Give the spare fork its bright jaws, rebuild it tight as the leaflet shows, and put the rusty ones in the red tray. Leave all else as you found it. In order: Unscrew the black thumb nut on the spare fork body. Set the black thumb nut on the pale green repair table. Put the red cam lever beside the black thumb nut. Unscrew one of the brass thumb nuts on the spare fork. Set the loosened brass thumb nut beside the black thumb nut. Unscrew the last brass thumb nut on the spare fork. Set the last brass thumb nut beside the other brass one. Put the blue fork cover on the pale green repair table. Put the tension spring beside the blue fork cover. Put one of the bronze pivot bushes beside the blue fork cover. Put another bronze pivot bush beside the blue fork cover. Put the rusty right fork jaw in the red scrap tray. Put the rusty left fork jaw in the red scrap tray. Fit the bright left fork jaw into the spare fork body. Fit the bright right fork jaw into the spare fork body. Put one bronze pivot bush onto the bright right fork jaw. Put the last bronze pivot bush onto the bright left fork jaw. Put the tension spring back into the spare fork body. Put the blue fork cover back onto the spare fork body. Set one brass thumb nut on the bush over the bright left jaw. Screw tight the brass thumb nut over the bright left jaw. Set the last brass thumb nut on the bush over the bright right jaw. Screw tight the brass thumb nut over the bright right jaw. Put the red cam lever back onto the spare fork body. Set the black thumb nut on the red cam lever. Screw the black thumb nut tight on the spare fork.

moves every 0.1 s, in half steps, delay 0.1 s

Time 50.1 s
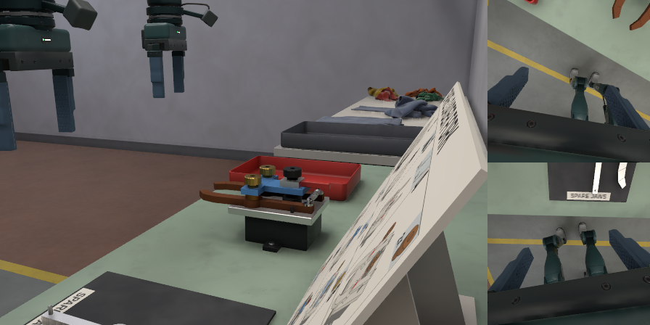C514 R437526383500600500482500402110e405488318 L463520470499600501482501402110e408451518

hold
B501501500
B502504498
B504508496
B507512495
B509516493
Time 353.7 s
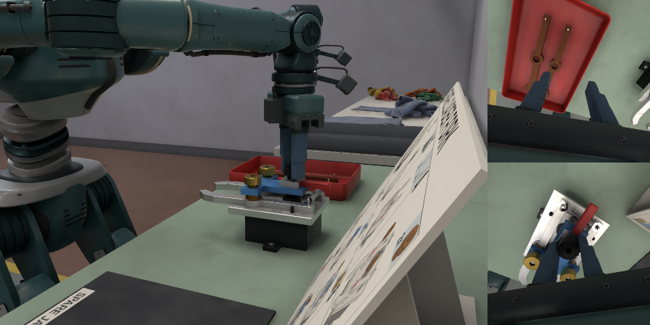C514 R519549420500600500532500405029e456491381 L532540486500600500470500404051e508485557

R500500500500574500500
R500500500500606500500
R500500500500616500500
R500500500500618500500e503492500
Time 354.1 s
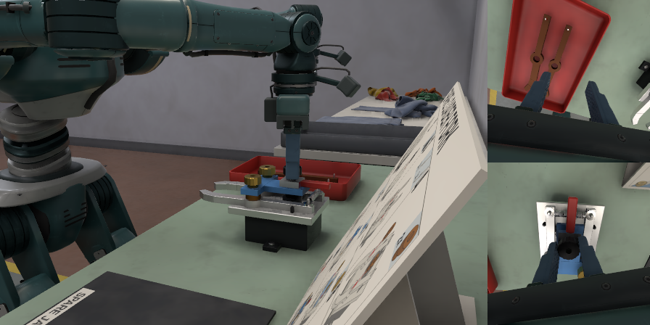C514 R519549420500600500474500403029e456491381 L532540486500600500470500404051e508485557

R500500500500618500500
R500500500499618501500
R499500501499618501500
R500500503500618500500
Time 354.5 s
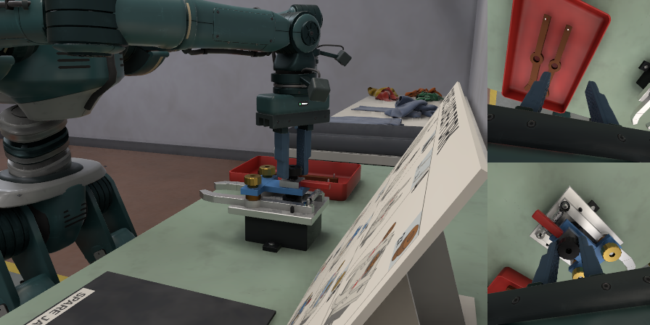C514 R519549420500600500409500459029e456490381 L532540486500600500470500404051e508485557

R501500501501618501500
R501500501500618503500
R501500501500620503500
R501500501501620501500
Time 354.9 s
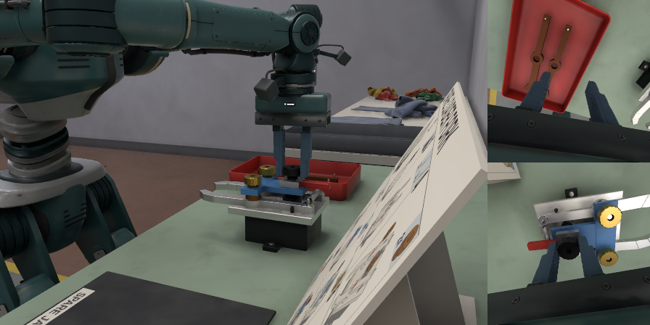C514 R519549420500600500411500545029e456490381 L532540486500600500470500404051e508485557

R501500501500618500500
R501500501501618501500
R501500501501618501500
R501500501501618501500
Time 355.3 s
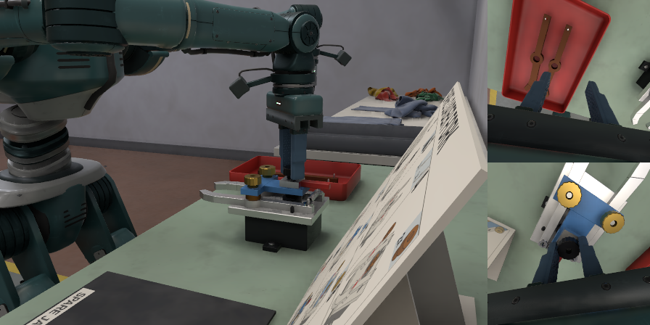C514 R519549420500600500479500598029e455490380 L532540486500600500470500404051e508485557

R501500501501618501500
R501500501501618501500
R501500501500618500500
R500500500500620500500
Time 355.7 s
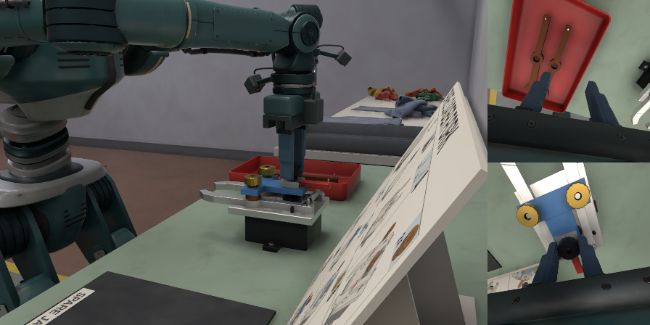C514 R519549420500600500563500578029e456489381 L532540486500600500470500404051e508485557

R500500500501620501500
R500500500501618501500
R500500500500618500500
R500500500499592501500
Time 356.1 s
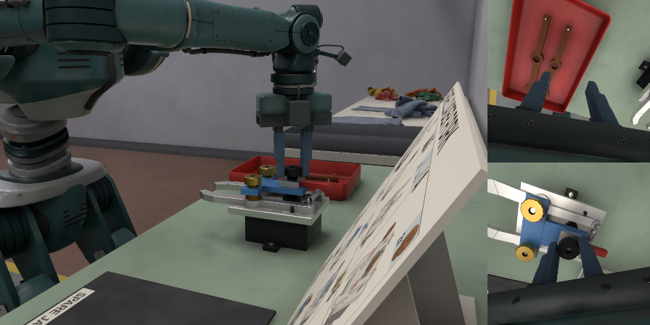C514 R519549421501600500600499499029e456489380 L532540486500600500470500404051e508485557

R500500500500544500500
hold
hold
R500500500500450500511
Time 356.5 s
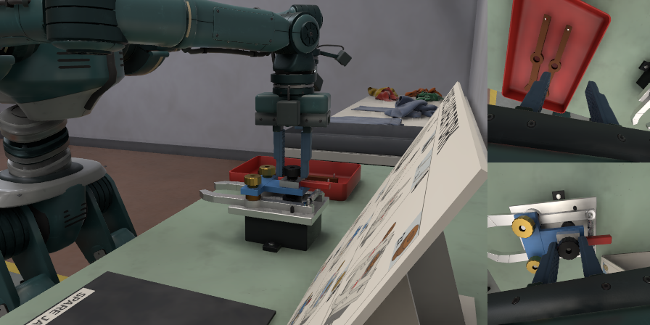C514 R519549421501600500595499469029e456489380 L532540486500600500470500404051e508485557

R500500500500402500500
R500500500500384500500
R500500500500382500500
R500500500500382500500
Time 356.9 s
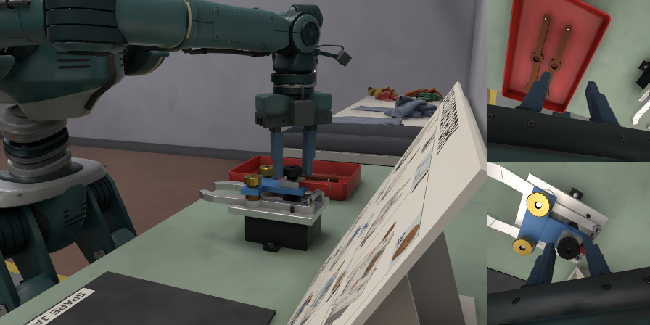C514 R519549420500600500593500537040e456489381 L532540486500600500470500404051e508485557

R500500500500382500500
R500500500500382500500
R500500500501382499500
R500500500501382499500
